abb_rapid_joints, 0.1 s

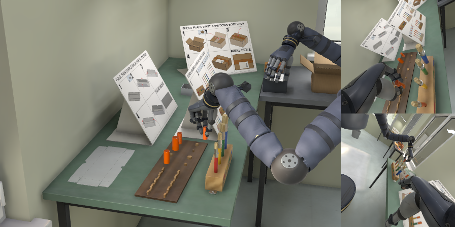R joints -4 59 22 121 108 -86 -46, 370 -301 1023, 6 20 -98, 28 94 21, 96, tips 15 -12 123, 21 106 124, 4 106 125, -13 107 122, -28 104 102. L joints 40 40 -28 107 62 -83 -6, 542 190 977, 1 0 -100, -71 71 -1, 7, tips 14 -36 124, 24 -58 125, 6 -57 125, -10 -43 56, -22 -42 51. Torso joints 712. Base. Camera 175 1544 1618, 31 -87 -38, -94 -34 0
T_ROB_R: MoveAbsJ [-3.8,59.1,21.9,121.3,107.6,-86.4,-45.7], vmax, fine, tool0;
T_ROB_R: g_MoveTo 96.0;
T_ROB_R: Set_thumb [14.9,-12.0,123.1];
T_ROB_R: Set_index [21.1,105.7,124.2];
T_ROB_R: Set_middle [4.0,106.3,125.3];
T_ROB_R: Set_ring [-12.5,106.7,121.6];
T_ROB_R: Set_little [-28.2,104.4,102.2];
T_ROB_L: MoveAbsJ [40.1,39.9,-27.8,107.3,62.1,-82.7,-6.2], vmax, fine, tool0;
T_ROB_L: g_MoveTo 6.8;
T_ROB_L: Set_thumb [14.2,-35.9,123.8];
T_ROB_L: Set_index [24.1,-58.1,125.3];
T_ROB_L: Set_middle [5.6,-57.3,124.6];
T_ROB_L: Set_ring [-10.0,-43.2,55.7];
T_ROB_L: Set_little [-21.9,-41.5,50.8];
Set_torso [711.7];
Set_base [0.0,0.0,0.0];

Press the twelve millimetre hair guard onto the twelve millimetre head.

T_ROB_R: MoveAbsJ [-3.8,59.1,21.8,121.3,107.5,-86.4,-45.8], vmax, fine, tool0;
T_ROB_L: MoveAbsJ [36.5,45.7,-23.4,113.8,66.9,-84.2,-4.7], vmax, fine, tool0;
T_ROB_L: g_MoveTo 0.0;
T_ROB_L: Set_thumb [16.2,-44.9,120.8];
T_ROB_L: Set_index [22.1,-52.3,123.3];
T_ROB_L: Set_middle [5.5,-53.5,122.8];
T_ROB_L: Set_ring [-9.9,-42.8,55.6];
T_ROB_L: Set_little [-21.6,-41.5,50.7];
